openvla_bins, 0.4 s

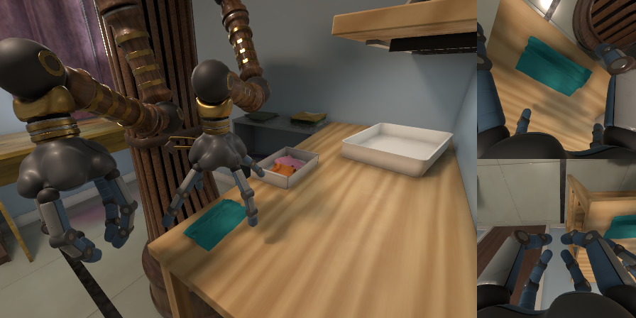R -234 141 375, 22 95 22, 97 -23 0, 32, tips 0 -26 179, 26 0 178, 0 26 179, -26 0 179. L -41 102 554, 4 91 41, -67 -28 68, 191, tips 0 105 180, 146 0 158, 0 -106 180, -145 0 158. Base. Camera 1178, -4 -92 -40

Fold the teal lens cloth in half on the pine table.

128 128 128 128 128 128 42 128 128 128 128 128 128 128 128 128 128 128 128 128 129 128 128 125 127 211 128 123 128 128 128 128 128 140 128 128 128 128 128 128 128
